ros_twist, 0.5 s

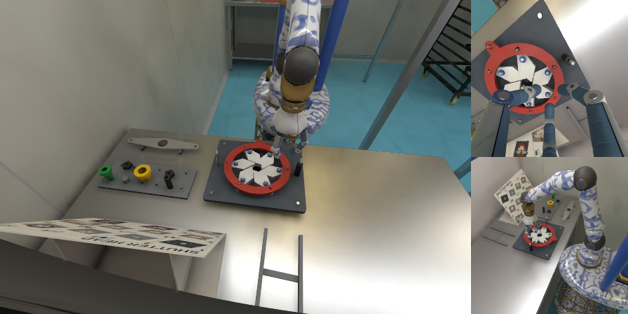R 449 -2 162, 1 1 -100, 89 46 1, 31, tips 0 -24 146, 20 12 146, -21 12 146. Base. Camera 920 -62 620, -67 -12 -73, -17 99 -1

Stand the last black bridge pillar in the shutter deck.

twist: {linear: {x: 0.060, y: -0.245, z: -0.027}, angular: {x: 0.01, y: 0.00, z: -0.47}}
gripper: {position: 0.032}
thumb: {thumb_x: 0.000, thumb_y: 0.000, thumb_z: 0.000}
index: {index_x: 0.000, index_y: 0.000, index_z: 0.000}
middle: {middle_x: 0.000, middle_y: 0.000, middle_z: 0.000}
cmd_vel: {linear: {x: 0.000, y: 0.000}, angular: {z: 0.000}}
